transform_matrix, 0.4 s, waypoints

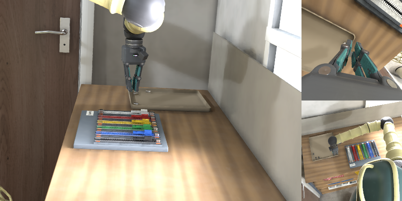R 655 -200 84, 2 0 -100, -93 37 -2, 11. Base. Camera -390 -1676 509, 59 77 -26, 80 -60 6
matrix: -0.368 -0.930 0.021 0.655 -0.930 0.368 -0.002 -0.200 -0.006 -0.020 -1.000 0.084; gripper: 0.011
base: 0.000 0.000 0.000

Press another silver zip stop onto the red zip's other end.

matrix: -0.512 -0.859 0.010 0.516 -0.859 0.512 0.003 -0.284 -0.008 -0.007 -1.000 0.082; gripper: 0.000
base: 0.000 0.000 -0.001
